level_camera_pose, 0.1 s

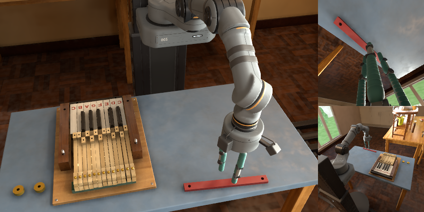R 210 788 581, -1 100 1, -12 -1 99, 45. Base. Camera 840, 0 67 74, 100 0 0
R553697395499600501488499599045 B500500500

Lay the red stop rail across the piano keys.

R552697395500600500489500599045
